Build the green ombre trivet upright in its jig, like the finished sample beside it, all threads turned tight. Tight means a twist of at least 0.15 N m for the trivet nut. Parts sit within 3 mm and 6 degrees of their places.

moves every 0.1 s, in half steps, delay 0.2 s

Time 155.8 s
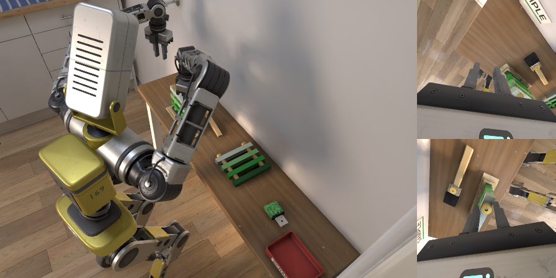C549 R486704473500600500483500401030e506625408 L453695538500600500586500449030e390652506

R500500500500378500500
R500500500500378500500e523524501
R500500500500378500500
R500500500500378500500
R500500500500380500500
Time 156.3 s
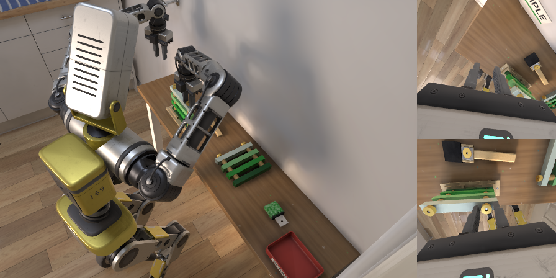C549 R486704473500600500574500433030e513631409 L453695538500600500586500449030e390653506

R500500500500380500500
R500500500498378501500e516522501
R500502500498378501500
R500502500500378500500
R500500500501378502500
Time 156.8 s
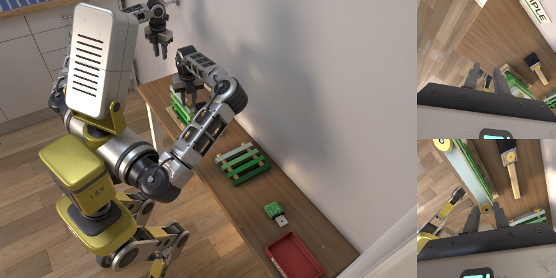C549 R486704473500600500589500546030e518639410 L453695538500600500586500449030e390652506

R500500500500378500500
R500500500500378500500e507518503
R498500501500378500500
R500500500500380500500
R500500500498380501500
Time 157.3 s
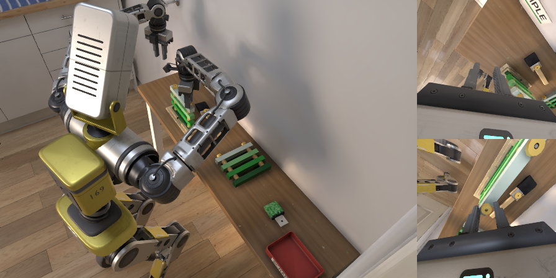C549 R486704473500600500498500600030e521645410 L453695538500600500586500449030e390653506

R500500500498378501500
R500500500500378500500e504514502
R500500500500378500500
R500500500500378500500
R500500500500386500500
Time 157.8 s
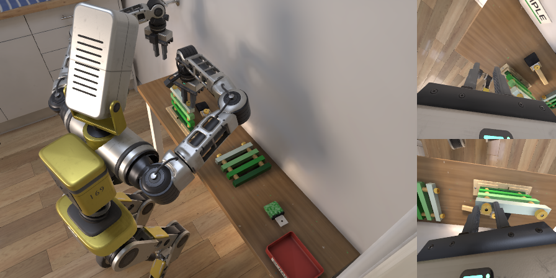C549 R486704473500600500410500543030e523650411 L453695538500600500586500449030e390653506

R500500500500428500500
R500500500500472500500
hold
hold
R499500498500510500470
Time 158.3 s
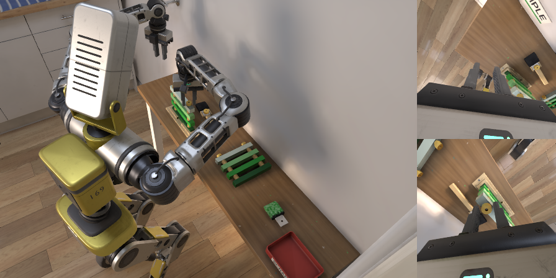C549 R486704473500600500401500489030e523652412 L453695538500600500586500449030e390653506

R499500498500526500500
R500500500500564500500e498486497
R500500500500598500500
R500500500500616500500
R500500500500620500500
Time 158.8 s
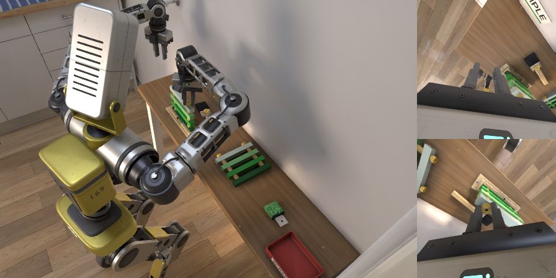C549 R486704473500600500405500532020e523650411 L453695538500600500586500449030e390653506

R500500500500620500500
R500500500500620500500e493478497
R500500500500620500500
R500500500499620498500
R500500500499620498500
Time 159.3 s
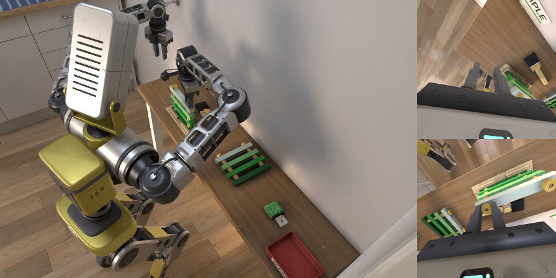C549 R486704473500600500484500599020e522646410 L453695538500600500586500449030e390652506

R500500500500622500500e491476497
R500500500500622500500
R500500500500620500500
R500500500500620500500
R500500500500620500500e483472497
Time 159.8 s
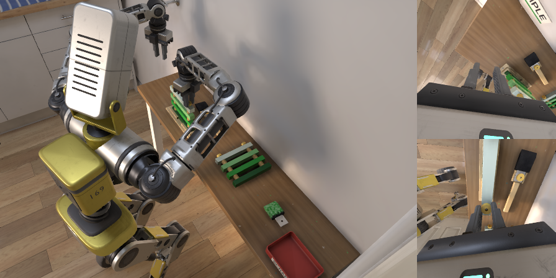C549 R486704473500600500581500559020e519640410 L453695538500600500586500449030e390652506

R500500500499620498500
R500500500499620498500
R500500500500620500500
R500500500502620499500
R500500500499620498500
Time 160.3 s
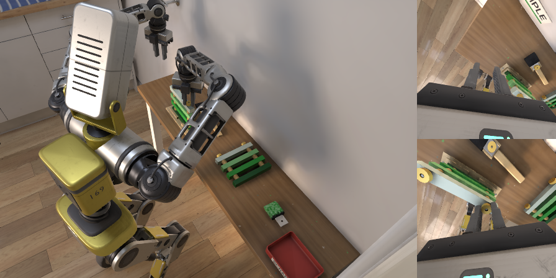C549 R486704473499600500589501455020e515634409 L453695538500600500586500449030e390653506

R500500500499620498500e470470499
R500500500499620498500
R500500500500620500500
R500500500500620500500
R500500500500620500500
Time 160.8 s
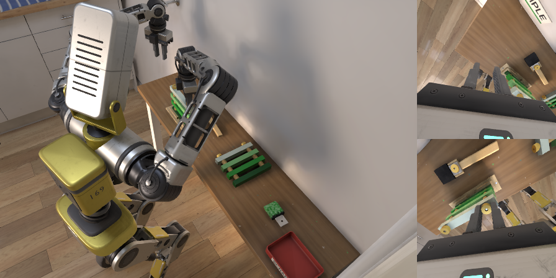C549 R486704473500600500501500400020e508626408 L453695538500600500586500449030e390653506

R500500500499620498500
R500500500499612498500
R500500500500572500500
R500500500500528500510
hold
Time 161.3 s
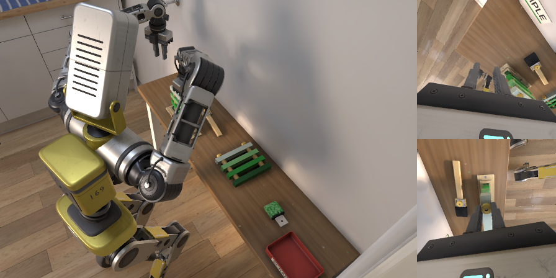C549 R486704473500600500419500442020e500621408 L453695538500600500586500449030e390653506

R500500500500490500500
R500500500500450500500
R500500500500406500500
R502500499500384500500e532520500
R500500500500380500500
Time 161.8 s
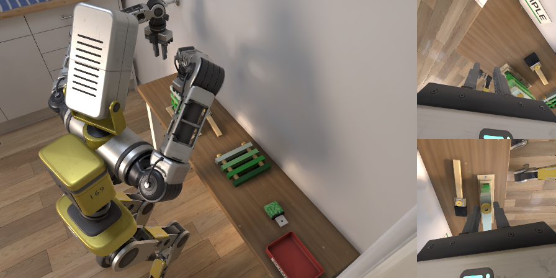C549 R486704473500600500442500419030e503623408 L453695538500600500586500449030e390653506

R500500500500380500500
R500500500500380500500
R500500500500380500500
R500500500500380500500
R500500500500380500500
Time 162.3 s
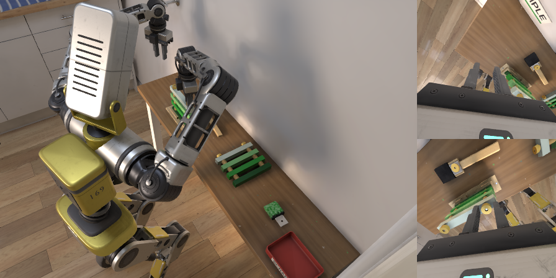C549 R486704473500600500545500411030e512630409 L453695538500600500586500449030e390653506

R500500500500380500500e519524503
R500502500500378500500
R500502500500378500500
R500500500498380501500
R500500500498380501500e512522504
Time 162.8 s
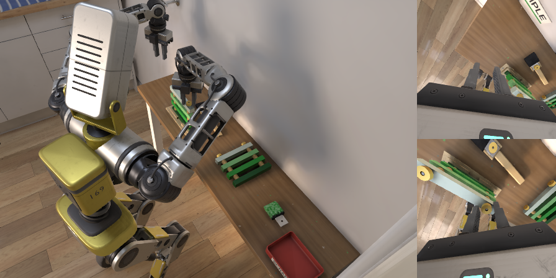C549 R486704473500600500600500500030e517637409 L453695538500600500586500449030e390652506

R500500500500380500500
R500500500500380500500
R500500500500380500500
R500500500500380500500
R500500500501380502500e508518501
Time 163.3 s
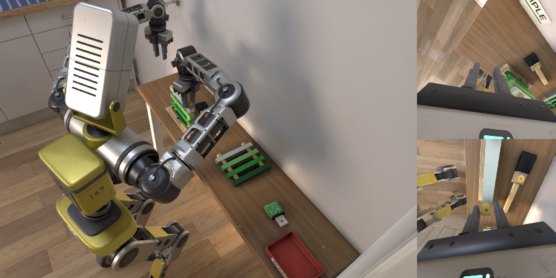C549 R486704473500600500546500589030e521643410 L453695538500600500586500449030e390652506

R500500500498380501500
R500500500500378500500
R497502500500378500500
R500500500500380500500
R500500500500380500500e502512503
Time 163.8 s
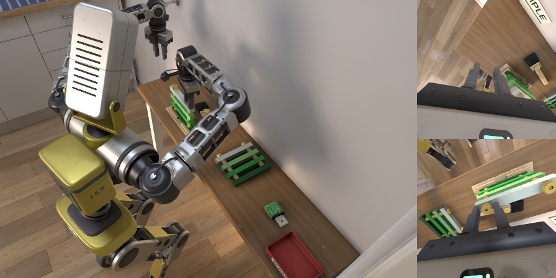C549 R486704473500600500441500581030e523649411 L453695538500600500586500449030e390652506

R500500500500380500500
R500500500500388500500
R500500500500428500500
R500500500500472500500
hold
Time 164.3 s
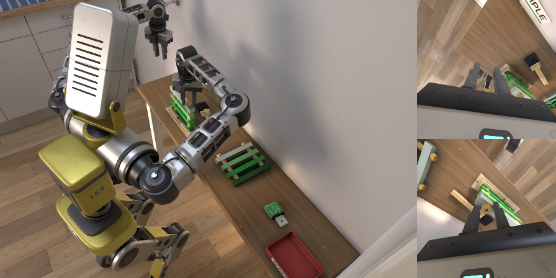C549 R486704473500600500400500502030e523652411 L453695538500600500586500449030e390652506

hold
R500500500500484500470
R500500500500478500500
R500500500500526500500
R500500500500586500500
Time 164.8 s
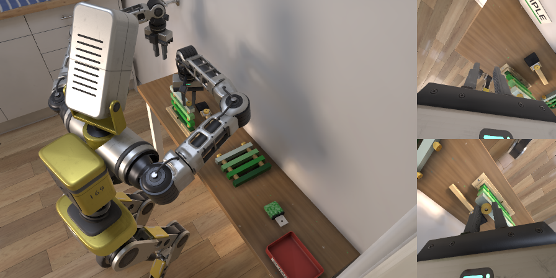C549 R486704473500600500401500487021e524653411 L453695538500600500586500449030e390652506

R500500500500616500500e494480499
R500500500500622500500
R500500500500624500500
R500500500500624500500
R500500500500622500500
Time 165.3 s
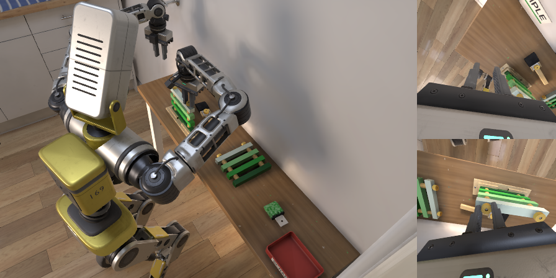C549 R486704473500600500433500574021e523649411 L453695538500600500586500449030e390652506

R500500500500622500500e491476497
R500500500499624498500
R500500500499624498500
R500500500500622500500
R500500500500622500500
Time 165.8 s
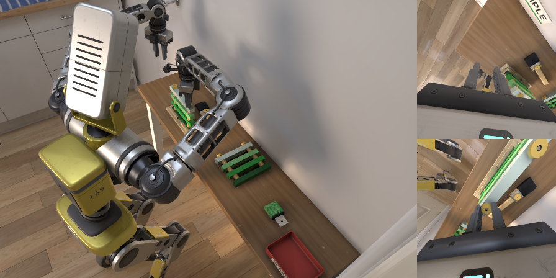C549 R486704473500600500537500593021e521643410 L453695538500600500586500449030e390653506

R500500500500624500500e488474496
R500500500500624500500
R500500500500624500500
R500500500500622500500
R500500500499622498500e479470498
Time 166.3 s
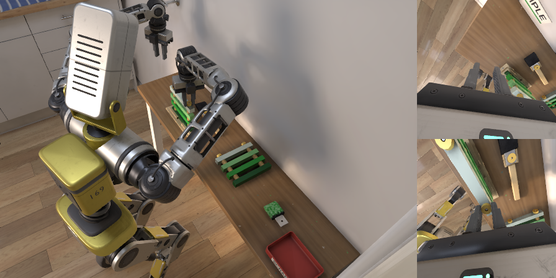C549 R486704473500600500600500507021e518638409 L453695538500600500586500449030e390653506

R500500500499624498500
R500500500500624500500
R500500500500622500500
R500500500499622498500
R500500500499624498500
